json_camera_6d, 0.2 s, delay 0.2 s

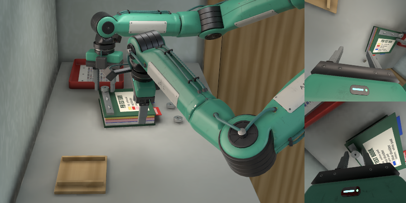R -155 -47 1660, -3 92 39, 98 10 -18, 42. L -34 17 1360, -10 70 70, -17 -71 69, 75. Base. Camera 668, 3 -92 -39
{"right": {"position": [-0.155, -0.047, 1.660], "rotation": [0.205, -0.373, 0.905, 0.978, 0.102, -0.180], "gripper": 0.042}, "left": {"position": [-0.034, 0.017, 1.360], "rotation": [-0.980, 0.055, -0.190, -0.173, -0.707, 0.686], "gripper": 0.075}, "base": [0.000, 0.000, 0.000]}

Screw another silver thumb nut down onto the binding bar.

{"right": {"position": [-0.154, -0.062, 1.653], "rotation": [0.170, -0.376, 0.911, 0.985, 0.087, -0.148], "gripper": 0.045}, "left": {"position": [-0.034, 0.017, 1.360], "rotation": [-0.980, 0.055, -0.190, -0.173, -0.707, 0.686], "gripper": 0.075}, "base": [0.000, 0.000, 0.000]}
